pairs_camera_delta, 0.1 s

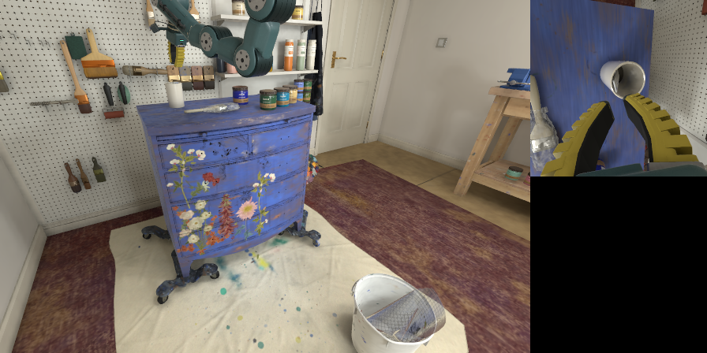R -390 -493 1060, -26 70 66, -67 -63 40, 17. Base. Camera 1119, 1 -88 -47

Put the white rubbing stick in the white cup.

position x=+15 y=-7 z=-20 rotation rx=+2.7 ry=-1.1 rz=+2.2 grip=-1 | base forward=+0 left=+0 turn_left=+0.0
